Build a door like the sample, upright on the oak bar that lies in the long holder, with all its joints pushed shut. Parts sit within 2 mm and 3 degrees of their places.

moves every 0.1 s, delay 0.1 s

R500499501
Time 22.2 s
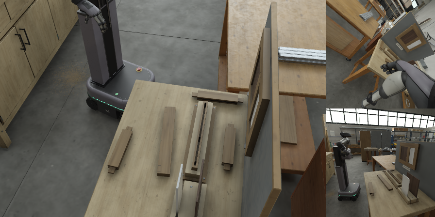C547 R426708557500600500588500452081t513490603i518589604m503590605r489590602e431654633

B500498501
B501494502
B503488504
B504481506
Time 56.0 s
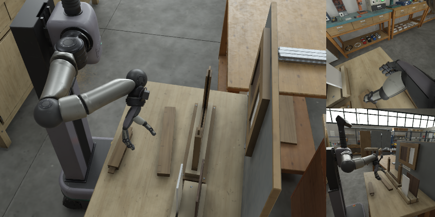C547 R481725418553569451416536459070t513498605i518580605m503581606r490581602e414689416

R484507512515510511500e501487501
R483508513517511511500
R480514516520514513500
R476522519525518515500
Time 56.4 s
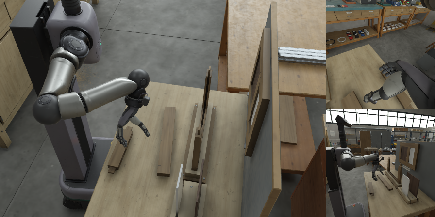C547 R475729422540582458409531474070t513498605i518580605m503581606r490581602e414686416

R473529522528521517500
R472531523529523517500
R474529521526521515500
R478525518522518513500
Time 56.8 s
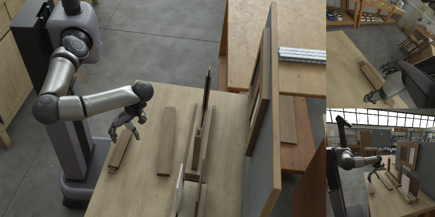C547 R465739430514597481401516506070t513498605i518580605m503581606r490581602e414685416

R484518514516513509500
R489512510511509507500
R494507506506505504500
R497503503503502502500
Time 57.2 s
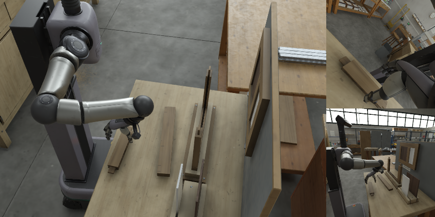C547 R459745434501600498403502523070t513498605i518580605m503581606r490581602e413685416

hold
hold
R501504501t500501500i500498500m500498500r500498500
R501510500t500504500i500495500m500496500r500496500
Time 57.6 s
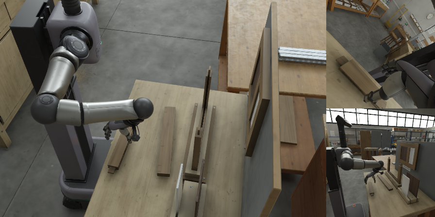C547 R458746435500600500403500523070t513498605i518580605m503581606r490581602e413685416

R501518500m500496500r500496500
R501524499t500503500i500495500m500496500r500496500
R501526500t500503500i500495500m500495500r500496500
R500525501t500503500i500495500m500495500r500496500
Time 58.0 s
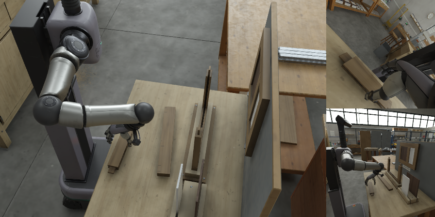C547 R459752434500600500403500524061t513502605i518575605m503576606r490576602e414687416

R500519501t500503500i500495500m500495500r500496500
R500513501t500503500i500495500m500495500r500495500
Rt500503500i500495500m500495500r500495500
Rt500503500i500495500m500495500r500495500
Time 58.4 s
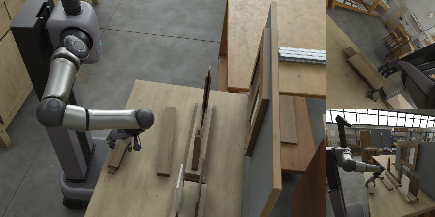C547 R459759434500600500403500523050t513505605i518568605m503569606r490570602e416689416

Rt500503500i500495500m500494500r500495500
Rt500503500i500495500m500494500r500495500
Rt500504500i500495500m500494500r500495500
Rt500504500i500495500m500494500r500495500
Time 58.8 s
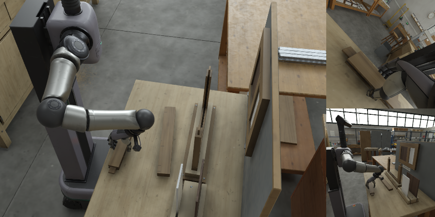C547 R459759434500600500403500523040t513509605i518562605m503562606r490564602e416689416

Rt500504500i500495500m500494500r500495500
Rt500500499i500495500m500494500r500495500
Rt500505499i500498499m500499499r500493500
Rt500513499i500496499m500499499
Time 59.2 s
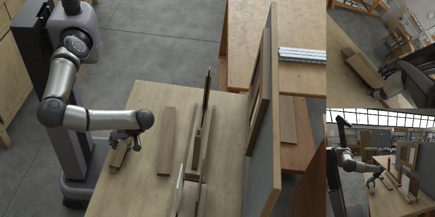C547 R459759434500600500403500523036t513509605i518558606m503557606r490559602e416689416

Rt501520497i500494498m500498498r500497499
Ri499492498m500497498r500496499
Rt500519496i499489497m500494498
Rt499517497r500496499
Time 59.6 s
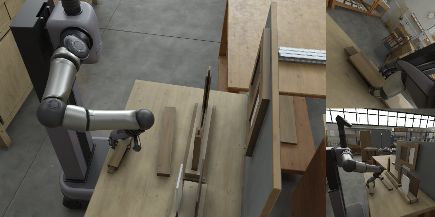C547 R459759434500600500403500523032t514513604i517558605m503558605r489558603e416689416

R500498501r500496499
R500496501t499517497
R501492500500499500500
R503487500499498499500
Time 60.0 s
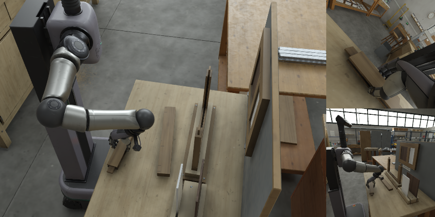C547 R459758434500600500403500523032t514513604i517558605m503557605r489557603e416689416

R507482499497496496500
R512478497494492493500
R519478493490487490500
R526479490487481486500
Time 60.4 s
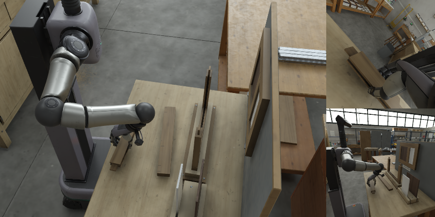C547 R462753433506600496402507517032t514513604i517558605m503557605r489557603e416688416

R532480488483477483500
R537479487480475480500
R539475488477474479500
R539471489475475479500t498518497m501495499r501495498
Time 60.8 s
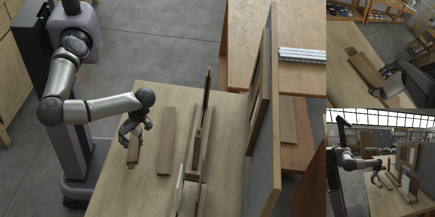C547 R474746428529594481405527487032t514513604i517558605m503557605r489557603e416688416

R539467490473476480500
R538464491472477480500
R539462493471478480500i500490498r500497499
R540462496470479480500
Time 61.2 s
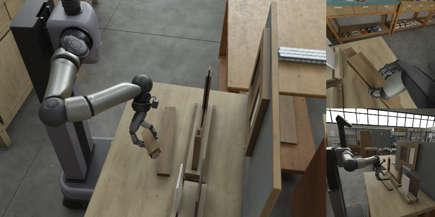C547 R490732423561571465425539446032t512513604i517557605m504557605r490557602e418689416

R543466502469479480500
R546471508469479480500
R550477516469479480500
R553482523469480480500e530529506
